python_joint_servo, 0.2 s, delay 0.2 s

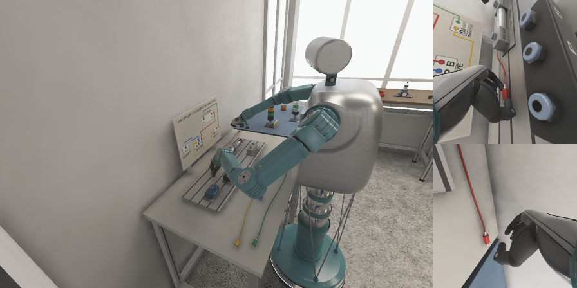R joints 75 35 -99 62 24 -51 40, 651 -388 900, 12 -63 -77, 98 18 0, 13, tips 17 27 106, 18 66 108, 6 44 75. L joints 46 37 -61 91 31 -47 -6, 558 182 869, 33 26 -91, -62 78 0, 12, tips 17 -28 107, 18 -65 108, 6 -45 64. Torso joints 372. Base. Camera 14 938 1589, 47 -73 -49, -86 -50 -9
right.servo_j([1.311, 0.618, -1.729, 1.084, 0.418, -0.889, 0.693])
right.gripper.move(0.013)
right.move_thumb(0.017, 0.027, 0.106)
right.move_index(0.018, 0.066, 0.108)
right.move_middle(0.006, 0.044, 0.075)
left.servo_j([0.801, 0.643, -1.066, 1.583, 0.544, -0.817, -0.099])
left.gripper.move(0.012)
left.move_thumb(0.017, -0.028, 0.107)
left.move_index(0.018, -0.065, 0.108)
left.move_middle(0.006, -0.045, 0.064)
torso.move(0.372)
base.move(0.000, 0.000, 0.000)

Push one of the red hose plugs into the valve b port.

right.servo_j([1.311, 0.618, -1.729, 1.083, 0.419, -0.888, 0.693])
right.gripper.move(0.012)
right.move_thumb(0.018, 0.027, 0.106)
right.move_index(0.017, 0.066, 0.108)
left.servo_j([0.801, 0.643, -1.068, 1.580, 0.547, -0.815, -0.101])
left.gripper.move(0.018)
left.move_thumb(0.016, -0.022, 0.107)
left.move_index(0.017, -0.070, 0.108)
left.move_middle(0.006, -0.045, 0.065)
